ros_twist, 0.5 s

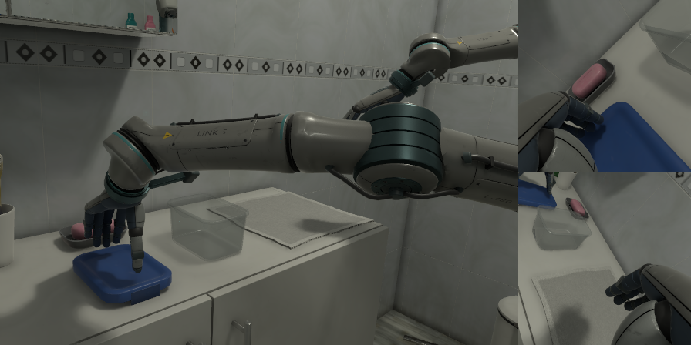R 499 0 1017, 0 0 -100, 90 44 0, 93, tips 15 -10 122, 21 103 119, 4 105 123, -13 105 119, -28 101 98. L 691 486 854, 0 1 -100, -97 23 1, 93, tips 15 10 122, 21 -103 119, 4 -105 123, -13 -106 119, -28 -102 98. Camera 107 865 1167, 60 -76 -24, -77 -63 6

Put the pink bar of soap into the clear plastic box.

right_twist: {linear: {x: 0.000, y: 0.000, z: 0.000}, angular: {x: 0.00, y: 0.00, z: 0.00}}
right_gripper: {position: 0.093}
right_thumb: {thumb_x: 0.000, thumb_y: 0.000, thumb_z: 0.000}
right_index: {index_x: 0.000, index_y: 0.000, index_z: 0.000}
right_middle: {middle_x: 0.000, middle_y: 0.000, middle_z: 0.000}
right_ring: {ring_x: 0.000, ring_y: 0.000, ring_z: 0.000}
right_little: {little_x: 0.000, little_y: 0.000, little_z: 0.000}
left_twist: {linear: {x: -0.003, y: -0.002, z: -0.037}, angular: {x: 0.00, y: -0.01, z: 0.18}}
left_gripper: {position: 0.093}
left_thumb: {thumb_x: 0.000, thumb_y: 0.000, thumb_z: 0.000}
left_index: {index_x: 0.000, index_y: 0.000, index_z: 0.000}
left_middle: {middle_x: 0.000, middle_y: 0.000, middle_z: 0.000}
left_ring: {ring_x: 0.000, ring_y: 0.000, ring_z: 0.000}
left_little: {little_x: 0.000, little_y: 0.000, little_z: 0.000}
